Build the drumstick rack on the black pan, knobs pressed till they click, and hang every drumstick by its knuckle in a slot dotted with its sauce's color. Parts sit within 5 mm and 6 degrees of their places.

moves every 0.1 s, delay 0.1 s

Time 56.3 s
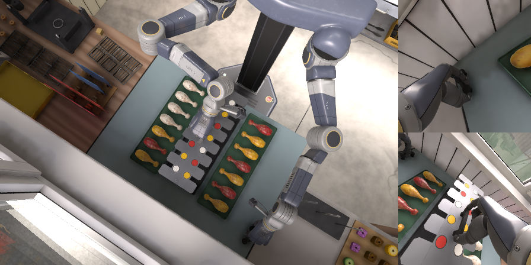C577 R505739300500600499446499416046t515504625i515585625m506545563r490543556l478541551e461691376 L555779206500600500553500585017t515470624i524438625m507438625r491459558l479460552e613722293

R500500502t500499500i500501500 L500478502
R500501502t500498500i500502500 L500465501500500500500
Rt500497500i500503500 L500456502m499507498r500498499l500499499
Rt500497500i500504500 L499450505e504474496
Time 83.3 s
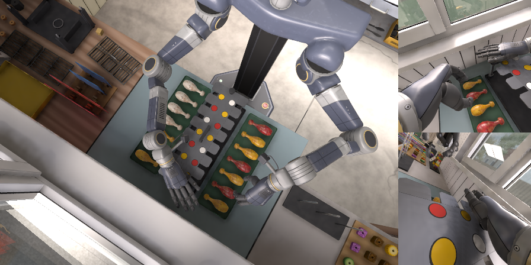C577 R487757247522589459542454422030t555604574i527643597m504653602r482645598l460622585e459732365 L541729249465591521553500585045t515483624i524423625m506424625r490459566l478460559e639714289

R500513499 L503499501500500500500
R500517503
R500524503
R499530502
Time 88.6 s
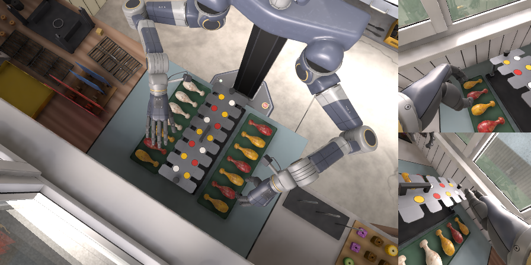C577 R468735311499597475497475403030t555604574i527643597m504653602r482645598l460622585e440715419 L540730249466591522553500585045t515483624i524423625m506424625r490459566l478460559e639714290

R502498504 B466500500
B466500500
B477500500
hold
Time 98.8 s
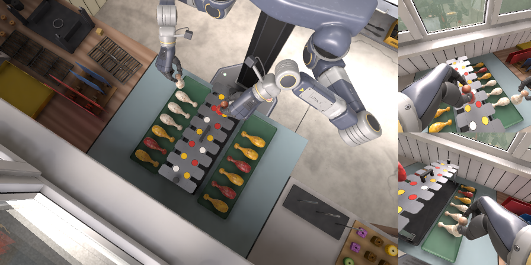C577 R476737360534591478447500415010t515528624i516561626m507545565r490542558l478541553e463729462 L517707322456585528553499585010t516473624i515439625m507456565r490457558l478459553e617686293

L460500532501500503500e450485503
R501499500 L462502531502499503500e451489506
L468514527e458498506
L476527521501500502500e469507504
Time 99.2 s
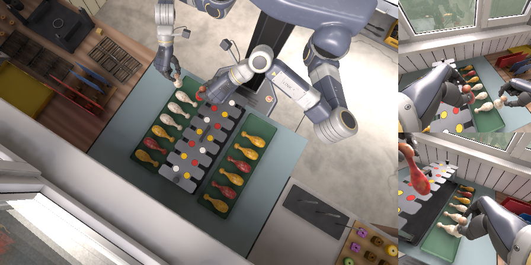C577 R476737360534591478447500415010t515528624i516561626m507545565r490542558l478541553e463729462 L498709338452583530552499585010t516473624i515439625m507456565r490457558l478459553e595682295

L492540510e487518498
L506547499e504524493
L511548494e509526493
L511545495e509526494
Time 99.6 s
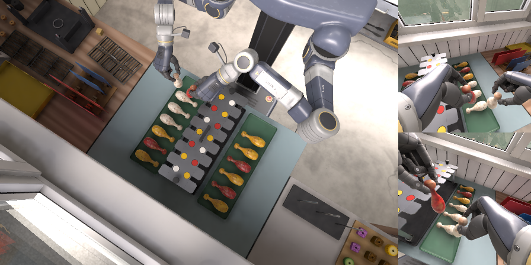C577 R476737360534591478447500415010t515528624i516561626m507545565r490542558l478541553e463729462 L497729339451582530553499585010t516473624i515439625m507456565r490457558l478459553e594691293

R501499501 L508534497e507520496
L505522498e504514498
L503511499e502508499
L503503500e501502500
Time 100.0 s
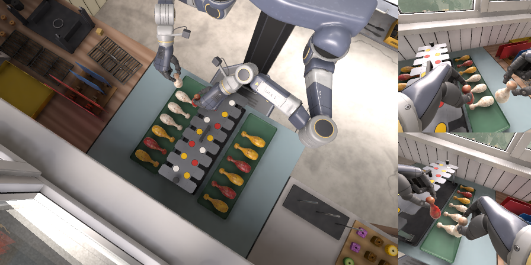C577 R476737360534591478447500415010t515528624i516561626m507545565r490542558l478541553e463729462 L499740338451582531553500585010t516473624i515439625m507456565r490457558l478459553e595698292

Le501499500
hold
hold
hold
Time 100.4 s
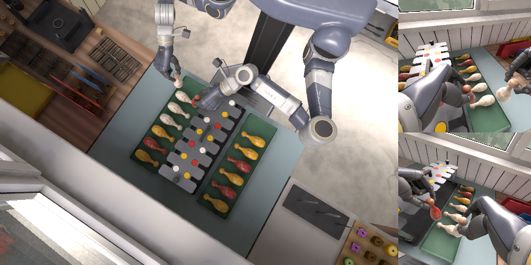C577 R476737360534591478447500415010t515528624i516561626m507545565r490542558l478541553e463729462 L499740338451582530553500585010t516473624i515439625m507456565r490457558l478459553e596697292

hold
hold
R502499500
hold
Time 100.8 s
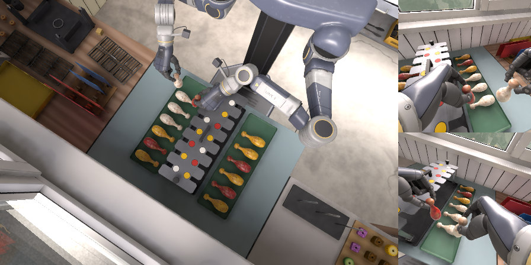C577 R476737360534591478447500415010t515528624i516561626m507545565r490542558l478541553e463729462 L499740338451582530553500585010t516473624i515439625m507456565r490457558l478459553e596697292

hold
hold
L507500496
L513500492
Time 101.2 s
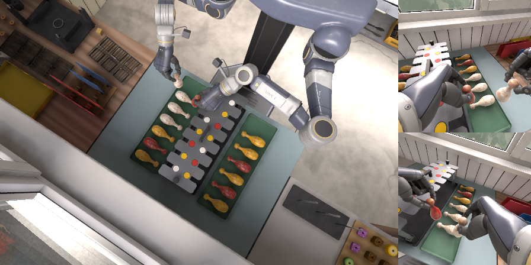C577 R476737360534591478447500415010t515528624i516561626m507545565r490542558l478541553e463729462 L499740338452582530553500585010t516473624i515439625m507456565r490457558l478459553e597698292

L518500490500500501500
L519501490t502492498i501507498r500500499e525500498
L517502490
L514502492
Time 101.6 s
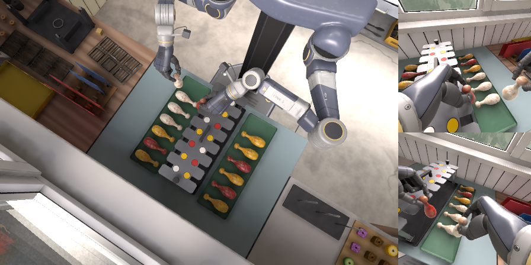C577 R476737360534591478447500415010t515528624i516561626m507545565r490542558l478541553e463729462 L507741332451582530553500585010t516473624i515439625m507456565r490458557l478459553e608698291

L509501496
hold
hold
Rt502507499m500500499l500500499
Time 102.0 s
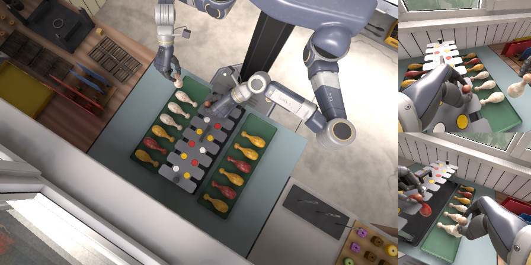C577 R476737360534591478447500415010t515528624i516561626m507545565r490542558l478541553e463729462 L509742331451582530553500585010t517473624i515439625m507456565r490458557l478459552e611699291

R501498499 Lt501494499i501505499
R500494493500500499500 Lt500498500i500502500
R498489487 L501500500t500501500i500499500
R497486482499500499500 Lt500502500i500498500
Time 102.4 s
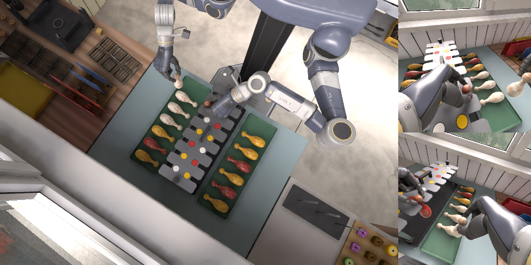C577 R476735358535591478447500415010t516528625i516560626m507545564r490542558l478541552e460727459 L509742331451582530553500585011t517473625i515438626m507456565r490458557l478459552e610699291

R497485480499500499500e484485480 L501498500t500503500i500497500
R497485479499500499500e485484480 L501489501t500504500i499496500
R496485479499500499500e486486479 L502480501t500511500i500487500m500501503r500501504l500500502
R496485480499500499500e488487478 L504469500t499508500m500502504l501502505
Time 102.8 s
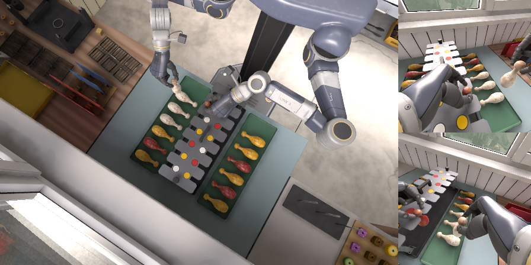C577 R473728348537590477447500415010t516528625i516560626m507545564r490542558l478541552e453720450 L509737331451582530553500585020t516479625i515432626m507456566r490458558l478459553e611696291

R496484480499500499500e489488479 L508462496t499504500m500500507r500501503
R497484480499500499500e490488480 L522470488499500498500m500499506r500500502l500500503
R497485480499500499500e492488478 L536483481498500497500r500500502l500500502
R497484479499500499500e493488478 L543492477498501497500m499500502
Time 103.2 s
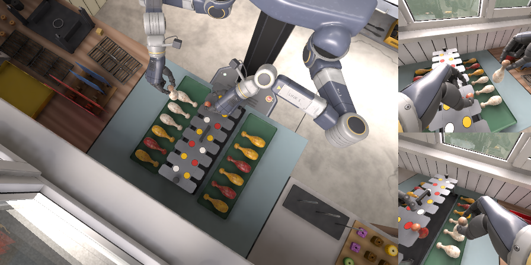C577 R471722338539589476447500415010t516528625i516560626m507545564r490542558l478541552e449715440 L518725326453583529552500585028t516484625i515424626m507456573r490459562l478460558e623689293

R497484479498501499500e494489479 L544497476498501497500r500500502
R497485480498501499500e495489480 L544499476498500497500m500500501r500500502l501500501
R496485480499500498500e495490480 L544500476498500497500
R496485480t500508498e496488480 L543502476498500497500
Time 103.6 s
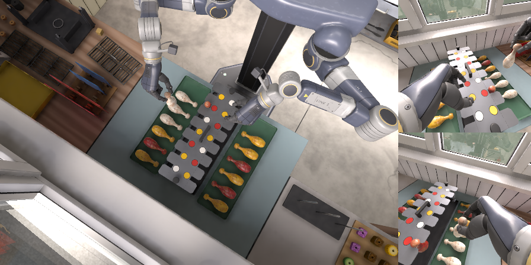C577 R469715329541588475447500415010t516528625i516560626m507545564r490542558l478541552e446710431 L537724315457586526553500585028t515483625i516424626m506456574r490459564l479460559e649693302

R498485479499500499500 L543505476498500496500r500501501
R501485478498500499500 L541513478498500496500
R506487478 L538523480499500497500r500501501
R513488479499500499500 L533531483499500497500e526527531
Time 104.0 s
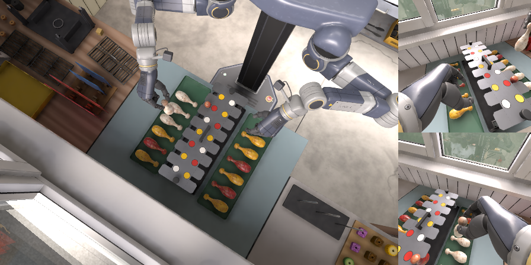C577 R469709320542587474447500415010t516528625i516561626m507545564r490542558l478541552e445705421 L553729305461589524552500585028t515483625i516424626m506456574r490460565l479460559e666705317

R520491481499501498500 L528536486498500497500e520524529
R527495483 L525537489498501497500e515523527
R533497485499500499500 L522535490498500498500e513520526
R537498487 L517527492e508514520
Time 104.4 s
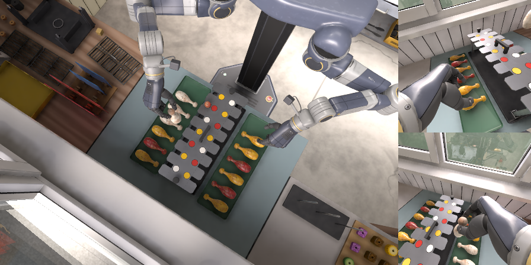C577 R479706311544586473447500415010t516528625i516561626m507545564r490542558l478541552e446700412 L566745299464590523553500585028t515483625i516424626m506456574r490460566l479460559e674715330

R537499487499500499500 L512518495499500499500e503510512
R537500487 L506509498
R537500487499500499500e507491475 L502502500500500499500
R537499487499500498500e508491475
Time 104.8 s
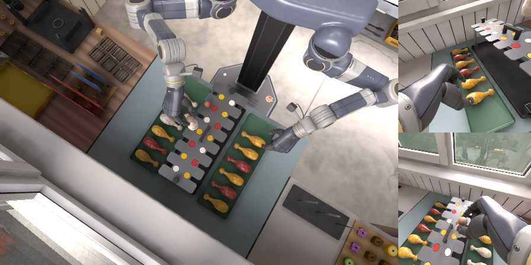C577 R496706304545585472447500415010t516528625i516561626m507545564r490542558l478541552e448696401 L570752297465591522553500585028t515483625i516424626m506456574r490460566l479460559e676718334

R537499487e510489474
R537499487499500499500
R537499487
R537500488499500499500
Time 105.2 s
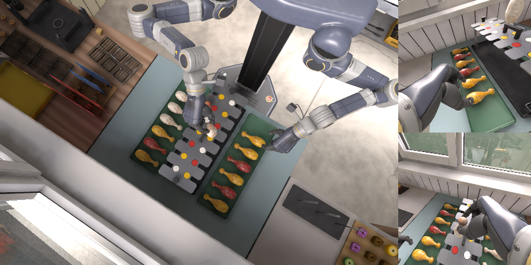C577 R512706298547584471447500415010t516528625i516561626m507545564r490542558l478541552e454692389 L570752297466591522553499585028t515483625i516424626m506456574r490460566l479460559e676718333

R537500488e517491473
R537501489499500499500e518491474
R537503493e516496477
R533513506499500499500e511500485
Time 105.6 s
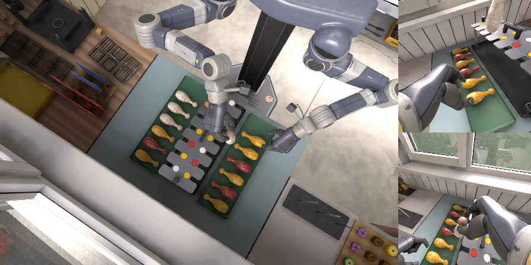C577 R531707292548583470447500415010t516528625i516561626m507545564r490542558l478541552e461688377 L570752297466591522553499585028t515483625i516424626m506456574r490460566l479460559e676718333

R527524520e504505494
R520530530499500499500e497510501
R515533536e496512503
R514535539t501506499e496512503
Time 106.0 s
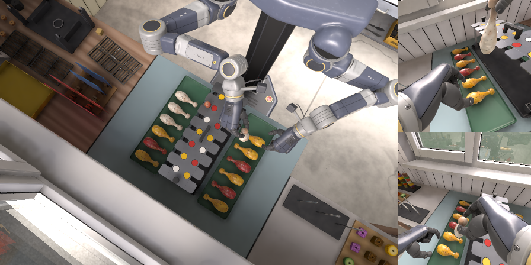C577 R541718301549582469447500415010t516528625i516561626m507545564r490542558l478541552e461692376 L570752297466591522553499585028t515483625i516424626m506456574r490460566l479460559e676718333

R514536538i501494498m500500501l501500501
R513534537t501505499i500495498m500499502r500499501
R512531534r500499502l501499502
R509524527i500495499m500499502e503507496
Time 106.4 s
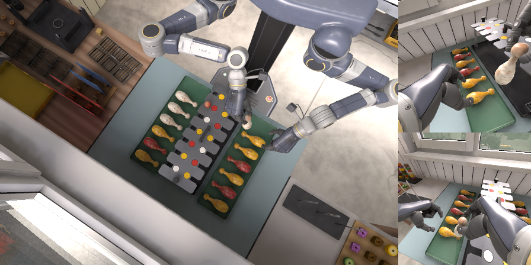C577 R547735319549582469447500415010t516527625i515561625m507544566r490542559l479541553e461699375 L570752297466591522553499585028t515483625i516424626m506456574r490460566l479460559e676718333

R507516519e502504496
R503507510
R501502504
hold
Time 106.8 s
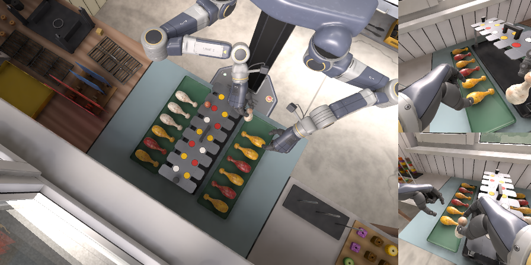C577 R549740324549582469447500415010t516527625i515561626m507543567r490541560l479540554e462700374 L570752297466591522553499585028t515483625i516424626m506456574r490460566l479460559e676718333

Ri501494498
Rt500507499i501493498
Rt500507498m500501499r500500499
Rt500508498i501492498l500501499
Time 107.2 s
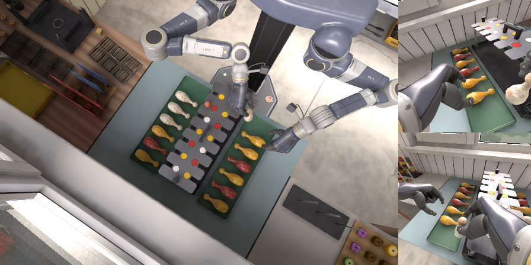C577 R549740324549582470447500415010t516527625i515561626m507544567r490541560l479540554e462700374 L570752297466591522553499585028t515483625i516424626m506456574r490460566l479460559e676718333

Rt501508498m500501498r500501498
Rl500501499
hold
R499499501 L499499502
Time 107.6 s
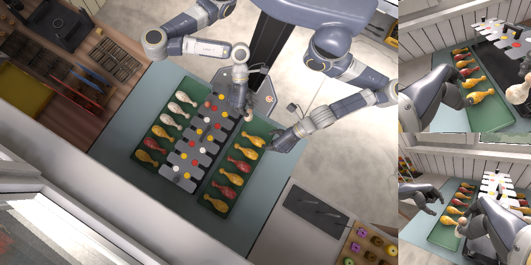C577 R549740324549582470447500415010t516528625i515561626m507545565r490542558l478541553e462700374 L570752297466591522553499585028t515483625i516424626m506456574r490460566l479460559e676718333

R498500502
hold
hold
hold
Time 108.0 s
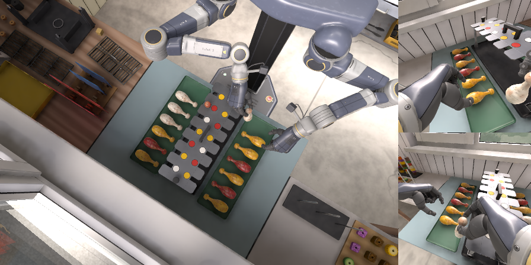C577 R549740324549582470447500415010t516528625i515561626m507545565r490542558l478541553e462700375 L570752297466591522553499585028t515483625i516424626m506456574r490460566l479460559e676718333

R494500505
R488500508
R484501511500500500500
R483501512e487499522
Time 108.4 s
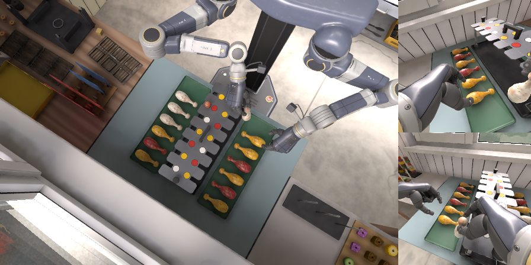C577 R545741326549582470447500415010t516528625i515561626m507545565r490542558l478541553e458701380 L570752297466591522553499585028t515483625i516424626m506456574r490460566l479460559e676718333

R485501511
R488501509
R493501505
hold
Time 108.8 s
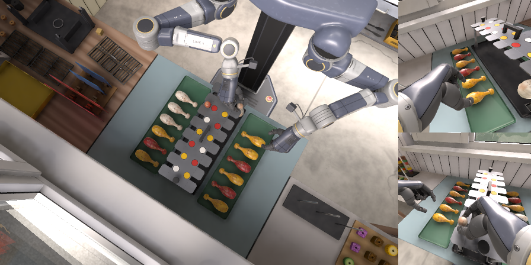C577 R539741330549582470447500415010t516528625i515561626m507545565r490542558l478541553e453701388 L570752297466591522553499585028t515483625i516424626m506456574r490460566l479460559e676718333

R500499501
hold
Rt500506499i501494498 L498500502
R500500502t500502500i500498500 L492504506499500499500
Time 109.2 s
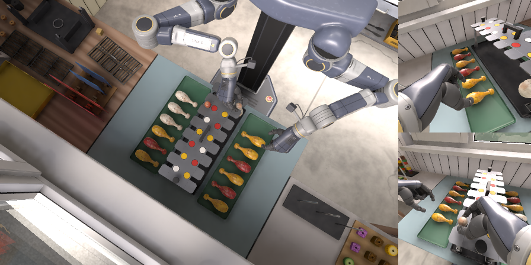C577 R539741330549582470447500415010t516528625i515561626m507545565r490542558l478541553e453701388 L569752297466591522553499585028t515483625i516424626m506456574r490460566l479460559e675718333

R500501502t500499500i500501500 L484510511498500498500
Rt501498500i500502500 L474518517498500497500
R500498501t501497500i500503500 L467524522497500496500
R500489501t500496500i499504500 L469530521497500495500
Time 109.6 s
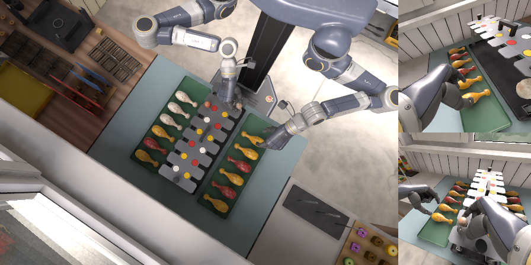C577 R539741330549582470447500415014t516525625i515563626m507545565r490542558l478541553e453702388 L559760303470593519553500585028t515483625i515424626m506456574r490460566l479460559e667722322

R499478501t500490499i500514499m500499503r500498503l500498502e500485502 L475534517497500496500
R496466502500500501500i500513499m500499505r500499505l500498503e499478506 L486530510
R490460504501500501500t499495500m499501504l500499502e496478515 L495522505499500499500
R475470510502500502500i500503500m499500506r500500503l501500502 L499511502
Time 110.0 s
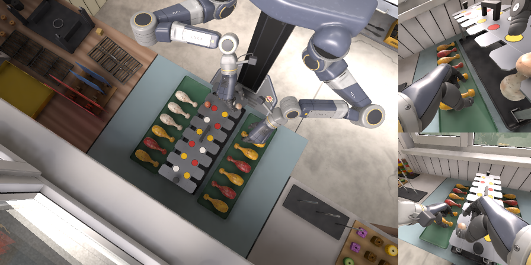C577 R538730330548582470447500415028t516516624i515576625m507544569r490541562l478539555e452693391 L552772308473595517553500585028t515483625i516424626m506456574r490460566l479460559e659732317

R459485514502500504500r500500502
R451495516503500505500t500501500r500500502l500500502
R450499516503500505500r500500502l500500502e489514561
R450499515503500505500m500500501e495515559
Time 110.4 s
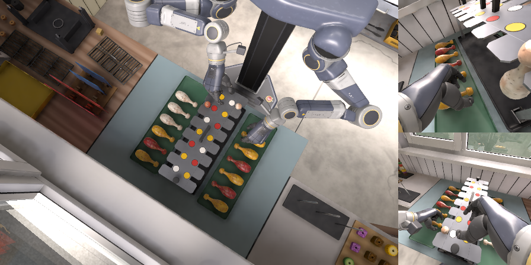C577 R519724336543586473447500415029t515516625i515577625m506544573r490541564l478539557e446697416 L552774308474595517553500585028t515483625i516424626m506456574r490460566l479460559e658732317

R451500515503500505500r500499501l500500502e500516556
R452504514503500505500r500499501
R453510511503500506500
R462524503503500505500l501500501
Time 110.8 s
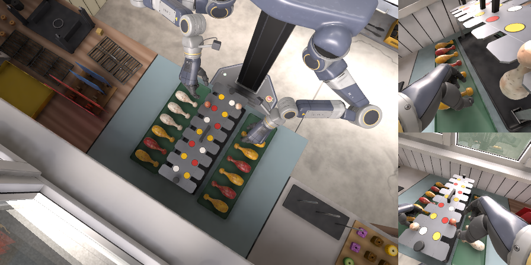C577 R495727343535591478447500415029t515517625i515577625m506544574r490540566l478539559e447705438 L552774308474595517553500585028t515483625i516424626m506456574r490460566l479460559e658732317

R473538494503500504500e504521510
R484546488502500504500e502519500
R492548485501500503500
R496549484501500503500
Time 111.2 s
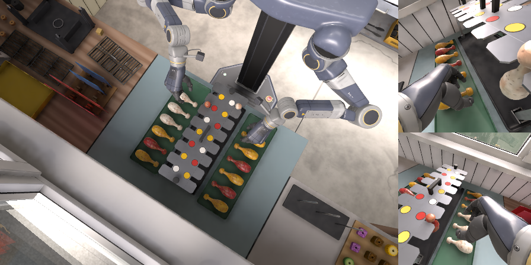C577 R486743339531593481447500415029t515517625i515577625m506544574r490540566l479539560e449716439 L552774308474595517553500585028t515483625i516424626m506456574r490460566l479460559e658732317

R497549484
R498547487501500503500e504523489
R500544491501500503500e504519491
R501535495501500502500e504516494
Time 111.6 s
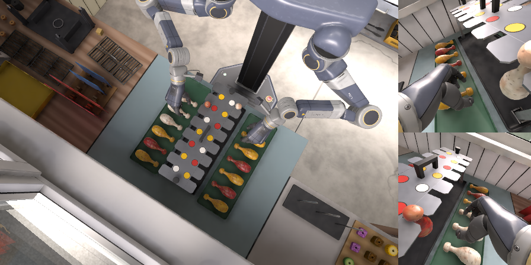C577 R484767332528595483447500415029t515517625i515577625m506544574r490540566l479539560e450726435 L552774308474595517553500585028t515483625i516424626m506456574r490460566l479460559e658732317

R502523498501500502500
R502511500
hold
hold
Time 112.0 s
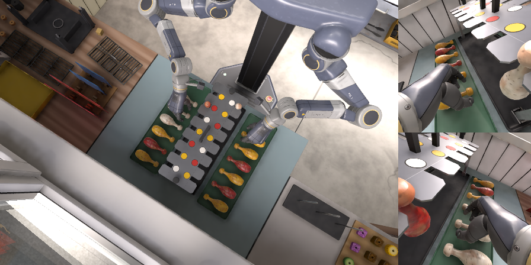C577 R485774331526595484447500415029t515517625i515577625m506544574r490540566l479539560e451730434 L552774308474595517553500585028t515483625i516424626m506456574r490460566l479460559e658732317

L500500501
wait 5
R501499500 L501500500
hold
hold
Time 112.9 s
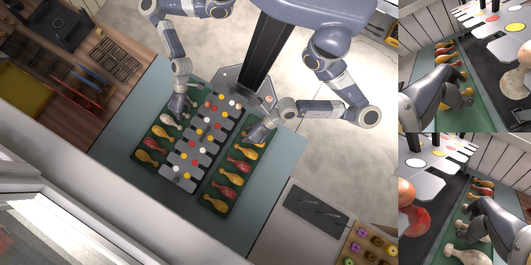C577 R485774331526595484447500415029t515517625i515577625m506544574r490540566l479539560e451730434 L552774308474595517553500585028t515483625i516424626m506456574r490460566l479460559e658732317

hold
R501506501500501500500t500509500i500492500 L501505501t500491500i500509500
R501513501500502500500t500512500i500488500 L502512501t500488500i500513500
R500515501499502500500t500512500i500488500 L502514501499501500500t500488500i500513500e501502504
R500513501t500511500i500487500 L501512501t500488500e501502503
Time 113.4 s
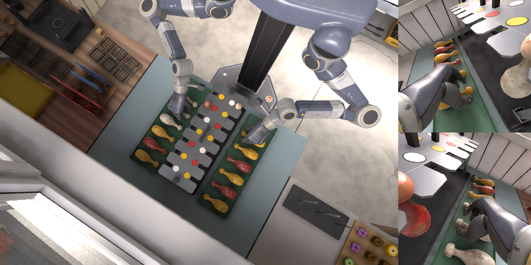C577 R485778331526595483445500416013t515527625i515567626m506544574r490540566l479539560e453733434 L552778308474595517554500584012t516473625i515435626m507456574r490460566l479460559e659734319

R501507501500501500500t500503499i500496499l500500499 L501507501t499496500i500507500
R501502501t501506498i501493498m500500497r500500497l500500497 Lt500498498i501506498
Lt500495497i501510496m500500497r500500497l500500498
Rt501508498i501492498m500500497r500500497 Li501509497
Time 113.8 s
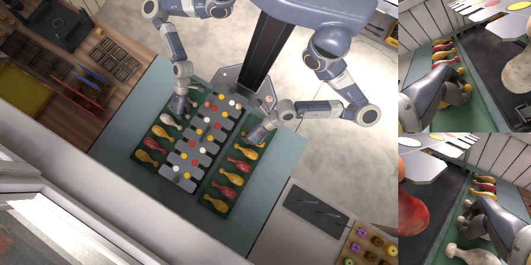C577 R485780331526595483445500417009t515530624i515564625m506544573r490540565l479539558e454734435 L552780308474595516554500584010t515472625i515438626m507456574r490460566l479460559e659734319

Rm500500497r500500497l501500498 Lt501490498m500500497r500500497l500500497
R500499500m500500497r500500497l501501498 L501498501m500500497r500500497
R500491501m500500497r500500497l500500498 L501490500501500501500t501491498m500500497r500500497l501499498
R499482502m500500497r500500497l500500498 L502480499501500502500m500500497r500500497l501499498
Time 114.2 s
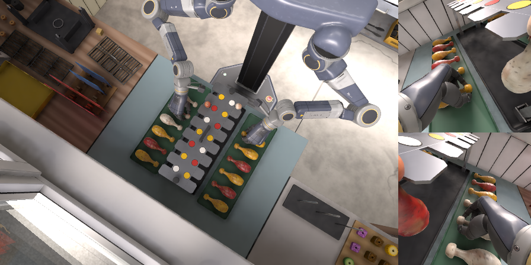C577 R485779331526595483445500417009t515530624i515563625m506544569r490540561l479540555e453734435 L552778308473595517554500584009t515471624i515438626m507456570r490460561l479460556e660733319

R499475502e493484498 L504467498501500503500
R498471502t500508498m500500497r500501498l500501498e492481497 L505456498502500504500m500500497r500499498l500500498
R498470502e493482497 L505450498503500504500
R498471502e494483497 L505449498503500504500
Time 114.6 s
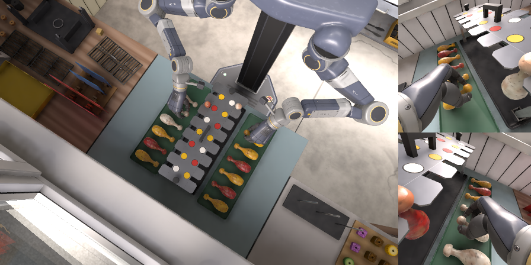C577 R484769332526595483445500417009t515530624i515563625m506544566r490540558l479540553e450726434 L554763307469593519554500584009t515471624i515438626m507456567r490459559l479459554e663723318

R498471502r499502499e494483498 L502449497503500504500i501509498m500500498r499499499l500499499
R498471503e495483498 L499449496503500503500
R497471503e495483501 L494449495502500503500
R495471504 L490449494501500503500
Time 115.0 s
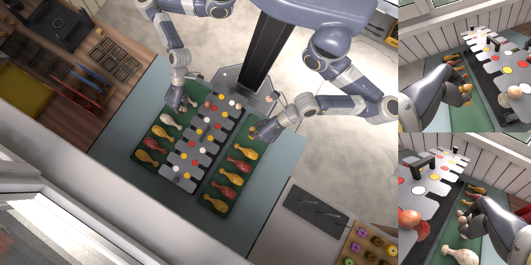C577 R482754333526595483445500417009t515530624i515563625m506544565r490542557l478541552e448719434 L553738305464590523553500585009t515471624i515438626m507456565r490459558l478459552e663710314

R491473506499500499500 L488450494501500502500
R487476509499499498500 L487450495502500502500
R482480512498499497500 L484452499502500502500e481469485
R479483514498499497500 L479456505501500503500e477467486
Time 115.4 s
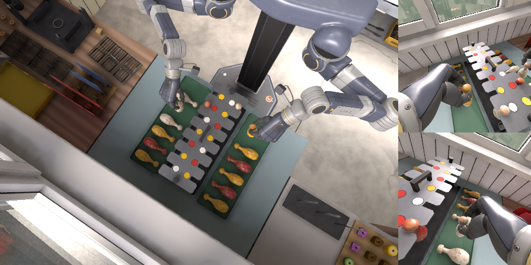C577 R478745335528594482445500416009t515530624i515563625m506544565r490542557l478541552e449715440 L548718302461589525553500585009t515471624i515438626m507456564r490459558l478459552e655698307

R478485515498499497500 L472469517501500503500e468479481
R479487514498499497500 L466483528502500503500e454496474
R482489512498499497500 L463493533e447499474
R485491510498499497500 L463498535501500502500e447497479
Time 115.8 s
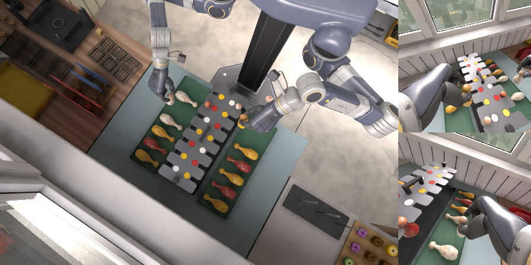C577 R468738342533592479447500415009t514530624i515563625m506544565r490542557l478541552e452716449 L532706313458587527553500585009t515471624i515438626m507456564r490459558l478459552e637692297

R492495506 L464500536501500503500e446496485
L464500537502500503500e447488492
L464499537502499503500
L465499536501499503500
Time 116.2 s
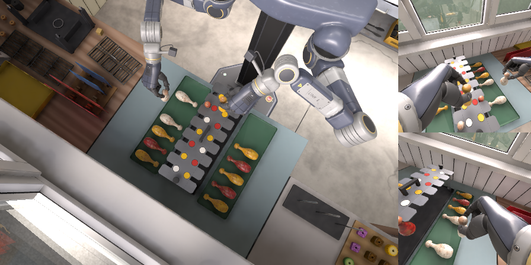C577 R465737343535591478447500415009t514530624i515563625m506544565r490542557l478541552e453717451 L517707327455585529553499585009t515471624i515438626m507456564r490458558l478459552e613687293

R501499501t502508498 L465500536501500503500
L466503535e452486509
L475516531501500502500e462495508
L487530526501500502500e474506504
